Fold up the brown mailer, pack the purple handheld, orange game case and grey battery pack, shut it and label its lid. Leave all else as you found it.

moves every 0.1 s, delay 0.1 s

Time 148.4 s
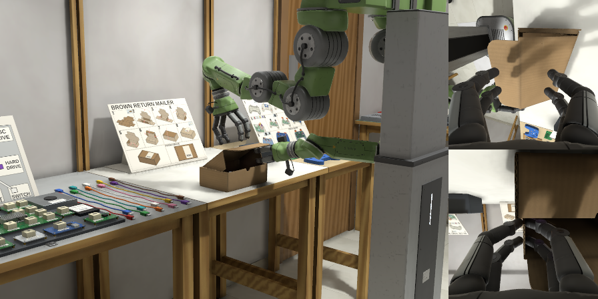C510 R532599762428525565433503425001t518492646i518510646m482510646r482492646e653580707 L508580741528596492431526567081t518548647i518451647m482452647r482548647e534529683

Rt500491501i500510500m500510500r500489500
Rt500493501i500507501m500507501r500492501
Rt500496501
R503498497
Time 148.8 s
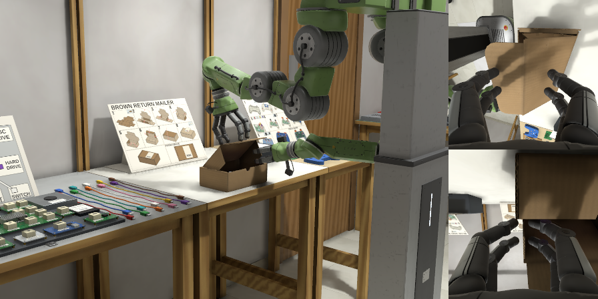C510 R532599762428525565433503425018t518484646i518518646m482517646r482483646e653580707 L508580741528596492431526567081t518548647i518451647m482452647r482548647e534529683

R512496489
R521494482500500499500
R526493482500501495500
R527495486500502489500
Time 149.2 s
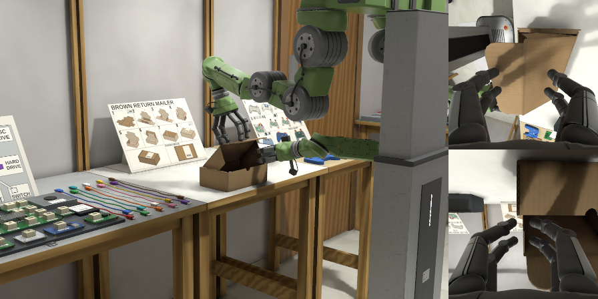C510 R537597758428525565434504425020t518482647i518519647m482518647r482482647e658578708 L508580741528596492431526567081t518548647i518451647m482452647r482548647e534529683

R525500495499504480500
R520504503498505473500
R515504507498505470500
R511502509498502470500
